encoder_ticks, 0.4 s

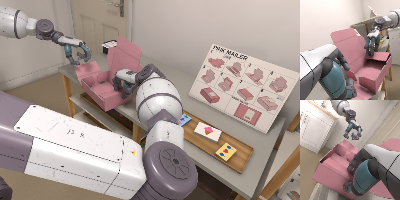R joints 81 50 -66 100 109 -45 -54, 690 -78 74, 6 35 -94, 16 92 35, 37, tips 21 29 154, 29 86 154, 6 87 154. L joints 85 68 -74 107 127 -27 -39, 679 201 116, 2 -52 -86, -66 64 -40, 14, tips 24 -33 133, 26 -82 135, 9 -54 93. Torso joints 418. Base. Camera 135 -665 641, 64 47 -60, 64 -76 9
2973,2617,1300,3190,3291,1535,1438,37,21,29,154,29,86,154,6,87,154,3013,2822,1208,3262,3489,1738,1600,14,24,-33,133,26,-82,135,9,-54,93,418,0,0,2048

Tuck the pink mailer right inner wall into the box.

2974,2616,1296,3185,3286,1533,1442,36,21,29,154,29,86,154,5,85,154,3044,2812,1161,3236,3478,1768,1802,14,24,-33,134,26,-82,135,9,-54,93,418,0,0,2048
